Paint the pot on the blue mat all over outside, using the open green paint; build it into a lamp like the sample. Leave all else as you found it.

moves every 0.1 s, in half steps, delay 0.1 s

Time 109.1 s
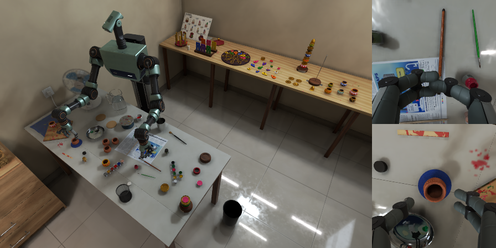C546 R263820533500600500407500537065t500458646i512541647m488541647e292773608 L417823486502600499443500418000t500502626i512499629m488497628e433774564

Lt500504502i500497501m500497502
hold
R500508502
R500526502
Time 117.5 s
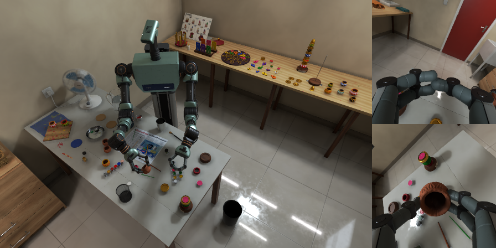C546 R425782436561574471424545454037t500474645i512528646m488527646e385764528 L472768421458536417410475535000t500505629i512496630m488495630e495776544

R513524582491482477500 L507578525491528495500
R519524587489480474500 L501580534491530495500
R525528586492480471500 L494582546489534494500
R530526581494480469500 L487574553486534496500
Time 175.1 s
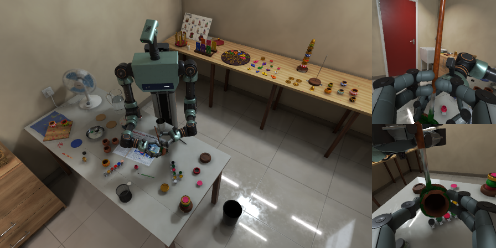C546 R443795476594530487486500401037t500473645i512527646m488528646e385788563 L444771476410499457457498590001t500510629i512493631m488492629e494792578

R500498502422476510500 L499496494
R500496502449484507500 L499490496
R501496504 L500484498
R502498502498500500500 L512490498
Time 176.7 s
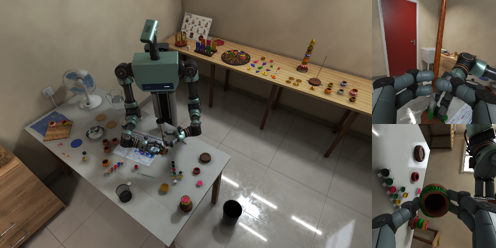C546 R443795477595530487531406513037t500473645i512527646m488528646e385789563 L451771476410499457457499590001t500510629i512493631m488492630e502792578

R500498502406472512500 L501498510
R500496502408470512500 L501498510
R500496502412472512500 L497498510
R500498502445484507500 L485494508
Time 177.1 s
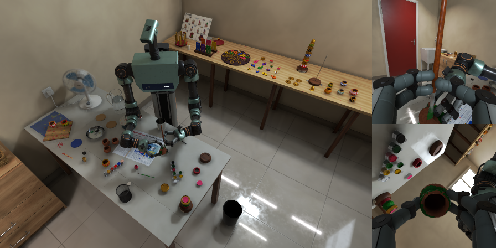C546 R444795477595529487530435569037t500473645i512527646m488528646e385789563 L451770478410499457457499590001t500510629i512493631m488492630e503792579

R500498502479494503500 L475492507
L479500503
R498498502496498499500 L490514499
R500498502475492503500 L499512494
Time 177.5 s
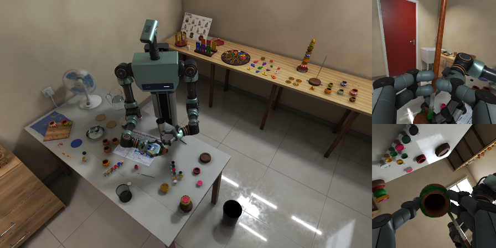C546 R443795477595530487526455586037t500473645i512527646m488528646e385789563 L447771478410499457457499590001t500510629i512493631m488492630e499793580

R502498502453486506500 L499504490i500516489m500511494
R502496502441482506500 L500500488
R500496502445482507500 L497500490
R499494504463488505500i500489497 L497496494
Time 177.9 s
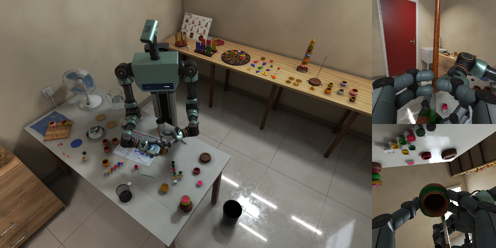C546 R444796476595530487519482596037t500473645i512526646m488527646e385789563 L447772476410499457457498590001t500510629i512492631m488492629e498793578

L496494497
R499496504 L492496501
L487498506
hold
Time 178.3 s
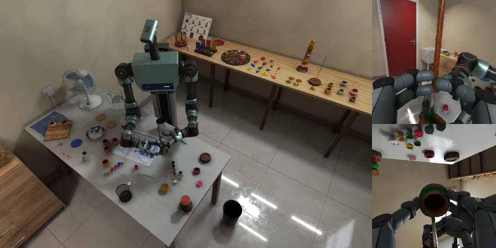C546 R444795477595530487514499599037t500473645i512527646m488527646e385789563 L446771475410499457457498590001t500510629i512493631m488492630e497792577

L496498503
hold
hold
L499502504
R500498502504502499500 L499506506
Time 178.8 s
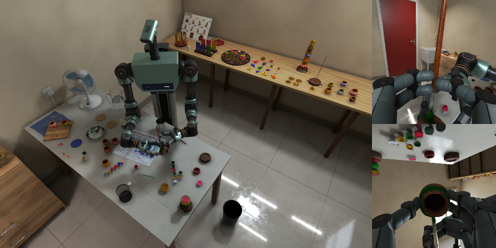C546 R443795477595530487514498599037t500473645i512527646m488527646e385789563 L445771475410499457457499590001t500510629i512493631m488492630e496792578

R500498502525508497500 L501506508
R502496500547514494500 L500502512
R502496500558518492500 L500500514
R500496502556518491500 L500496514
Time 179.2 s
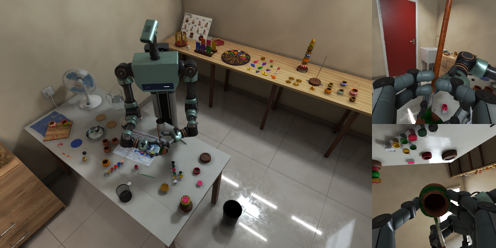C546 R443795477594530487518486597037t500473645i512527646m488527646e385789563 L445772476410499457457499590001t500510629i512493631m488491630e496793579

R500496502535512495500 L500484512m500514491
L501476510
L495480507
R500500502 L489490505
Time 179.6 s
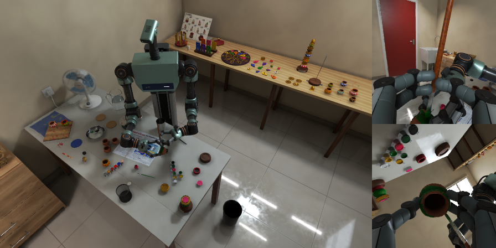C546 R443795477595529486526455585037t500473645i512527646m488527646e385789563 L446770479410499457457499590000t500510629i512493630m488491630e496793580

L492502501
R500498502496498501500 L496510497
R500498502475492505500 L499508494
R500498502453486506500 L499502490
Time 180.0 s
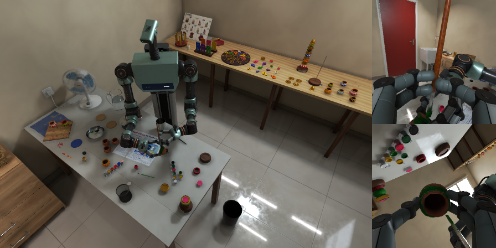C546 R443795477595529487526456586037t500473645i512527646m488527646e385789563 L444770479410499457457499590000t500510629i512493630m488491630e494793580

R500496502441482506500 L497500490m500512493
R499496504445482507500 L497500490
R499496504465488505500 L497490492
L505482495
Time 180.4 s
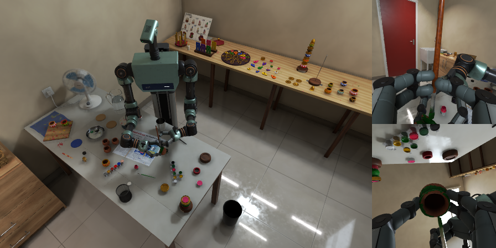C546 R443795477595530487516493598037t500473645i512527646m488527646e385789563 L444771476410499457457498590000t500510629i512493631m488492630e494792578

L543488498
L581506501
L588530492500500498500
R502498502504502499500 L571550479501498494500
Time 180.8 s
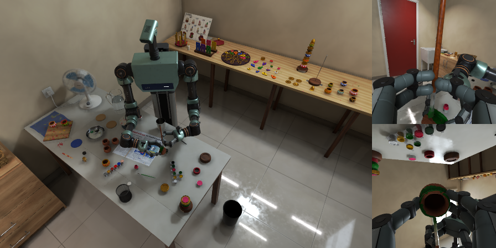C546 R443795477595530487514498599037t500473645i512527646m488527646e385789563 L452770475410499457457499590000t500510629i512493631m488492630e504792577

R500498502529510496500 L537568465504496488500
R496500501549516493500 L508582457508494485500
R494502501538512485500 L492588453511492481500
R492504501511504479500 L492588455509492479500
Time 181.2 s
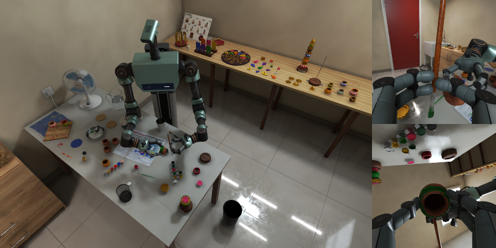C546 R444795477595529486520479596037t500473645i512527646m488527646e385789564 L462784468411507455455499589000t500510629i512493631m488492630e510790573

R490504503499500478500 L494590457509494481500
R492502503497500477500 L495592459508494483500
R494502501495500477500 L495582475506496489500
R494502501495500477500 L499564492503498494500
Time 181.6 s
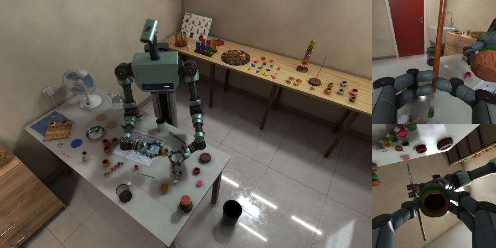C546 R442796477598517486518472594037t500473645i512527646m488527646e382789565 L461802459414520453452499587000t500510629i512493631m488492630e505788565

R494502503498500486500 L500538502
hold
R500498502
hold
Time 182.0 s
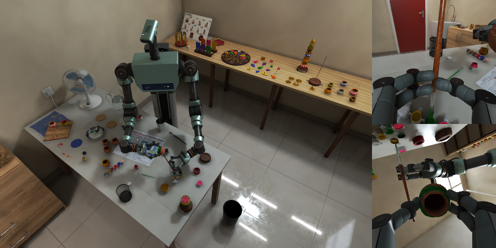C546 R441796477599504486515472595037t500473645i512527646m488527646e380789565 L460814457416524452450500587000t500510629i512493631m488492630e504787563

hold
hold
L500498500
hold
hold
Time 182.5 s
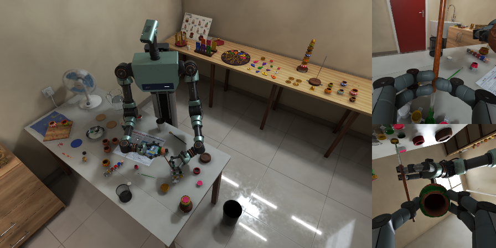C546 R441797476599504486515472595037t500473645i512527646m488527646e380789564 L460814456416524452450500587000t500510629i512493631m488492630e504787563

L500496502
hold
hold
R498500502499500490500 L500512502
R496502501498500482500 L500526502
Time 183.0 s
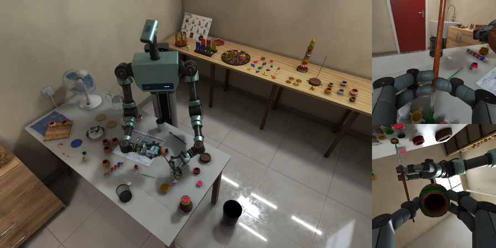C546 R441796476599504486515472595037t500473645i512527646m488527646e380789564 L460814456416524452450500587000t500510629i512493631m488492630e504787563

R496500501498500486500 L498532500
R498498502 L498530500
L500522502
L500514502
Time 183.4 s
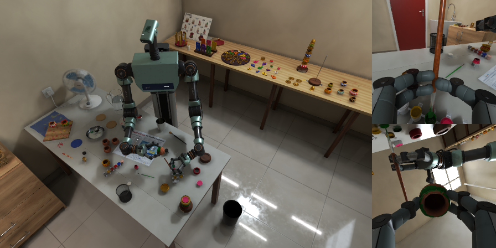C546 R441797476599495486512471595037t500473645i512527646m488527646e380789564 L460819456416524452450500587000t500510629i512493631m488492630e503786561

L500506502
L501500504
L501490504
L500474502
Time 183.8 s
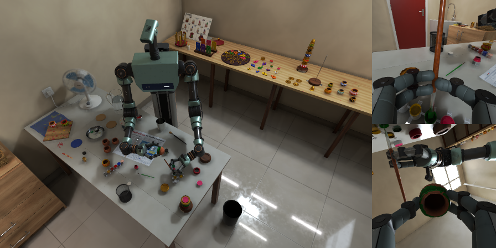C546 R441797477599495486512471595037t500473645i512527646m488527646e380789564 L460822456416524452450500587000t500510629i512493631m488492630e503786561

L500444502
L501422504
L503416510499500508500
L504416517499502520500
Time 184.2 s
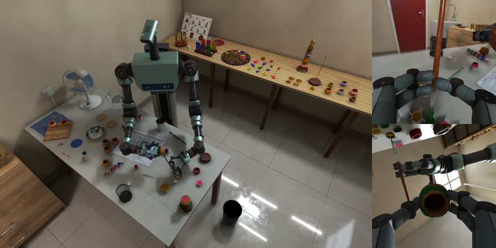C546 R441797476599495486512471595037t500473645i512527646m488527646e380789564 L460814456416524452450500587000t500510629i512493631m488492630e504787563

L505424523500502528500
L507426525499502534500
L508430527499502536500
L508430529499502538500
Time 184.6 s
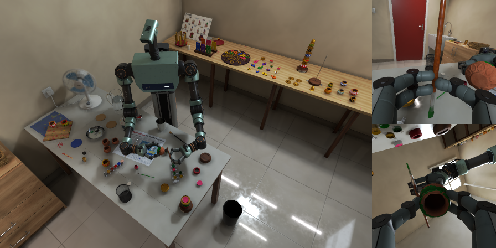C546 R441797476599495486512471595037t500473645i512527646m488527646e380789564 L462795460412509452452490587000t500510629i512493631m488492630e507788568

L506430529499502538500
L506432529499502536500
L504432527499504536500
L496436528499504534500
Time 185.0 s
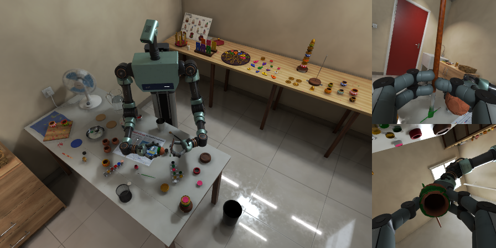C546 R441797476599495486512471595037t500473645i512527646m488527646e380789564 L463782465412488453456479588000t500510629i512493631m488492630e509790573

L469450524503502525500
L443468517504500515500
L443490502503500506500
L461508493504500501500
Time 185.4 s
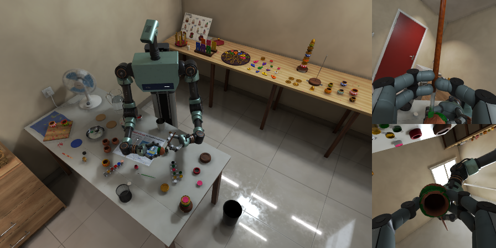C546 R441797476599495486512471595037t500473645i512527646m488527646e380789564 L458769470416470454463469588000t500510629i512493631m488492630e503792577

L481508491
hold
hold
hold
